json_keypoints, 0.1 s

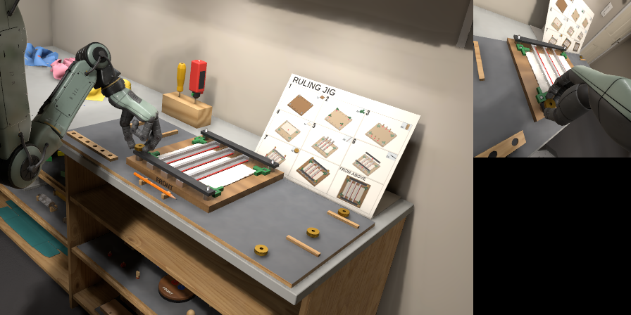R 460 25 840, 0 1 -100, 62 -78 -1, 21, tips 19 37 148, 31 76 150, 7 77 150, -13 51 67. Base. Camera -349 -937 1406, 72 55 -42, 65 -75 12
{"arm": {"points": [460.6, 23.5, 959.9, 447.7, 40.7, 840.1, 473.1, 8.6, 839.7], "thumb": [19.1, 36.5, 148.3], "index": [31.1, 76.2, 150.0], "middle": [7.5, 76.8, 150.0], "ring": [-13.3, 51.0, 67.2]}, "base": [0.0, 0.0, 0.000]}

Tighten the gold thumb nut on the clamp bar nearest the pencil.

{"arm": {"points": [460.9, 22.2, 960.8, 451.2, 33.8, 841.0, 468.3, 14.1, 840.6], "thumb": [19.6, 41.0, 147.3], "index": [30.6, 72.7, 149.0], "middle": [7.5, 74.3, 149.0], "ring": [-13.3, 51.1, 67.1]}, "base": [0.2, 0.0, 0.000]}
